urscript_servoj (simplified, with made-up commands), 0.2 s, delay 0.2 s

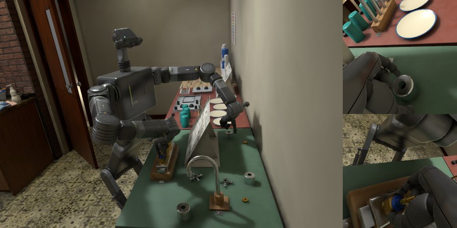R joints 82 39 -106 110 115 -72 -95, 273 -116 104, 0 0 -100, -92 38 0, 18, tips 15 22 124, 15 66 125, 6 45 66, -10 41 58, -21 41 53. L joints 90 36 -126 73 -84 93 10, 441 384 64, 9 17 -98, 88 -47 0, 40, tips 15 -9 124, 15 -85 125, 6 -44 74, -10 -40 66, -21 -39 60. Torso joints 374. Base. Camera 978 -912 747, -57 74 -36, 81 57 -11
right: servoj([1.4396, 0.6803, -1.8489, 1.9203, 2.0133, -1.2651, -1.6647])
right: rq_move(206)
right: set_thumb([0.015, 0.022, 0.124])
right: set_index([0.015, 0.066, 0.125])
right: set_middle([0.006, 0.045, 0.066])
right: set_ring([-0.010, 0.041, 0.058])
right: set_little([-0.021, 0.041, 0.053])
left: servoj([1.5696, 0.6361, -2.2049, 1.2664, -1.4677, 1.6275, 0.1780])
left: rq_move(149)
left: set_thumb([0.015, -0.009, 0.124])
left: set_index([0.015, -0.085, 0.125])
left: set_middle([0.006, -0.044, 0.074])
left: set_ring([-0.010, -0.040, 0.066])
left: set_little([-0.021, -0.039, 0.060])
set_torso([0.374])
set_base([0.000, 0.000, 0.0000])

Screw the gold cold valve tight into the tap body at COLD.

right: servoj([1.4315, 0.9565, -1.8978, 2.1427, 1.7891, -0.7846, -0.9529])
right: rq_move(248)
right: set_thumb([0.019, 0.046, 0.118])
right: set_index([0.019, 0.043, 0.117])
right: set_middle([0.006, 0.045, 0.064])
right: set_ring([-0.010, 0.041, 0.057])
right: set_little([-0.021, 0.042, 0.051])
left: servoj([1.5685, 0.6357, -2.2054, 1.2671, -1.4685, 1.6265, 0.1795])
left: rq_move(148)
left: set_middle([0.006, -0.043, 0.073])
set_base([0.000, 0.000, -0.0004])
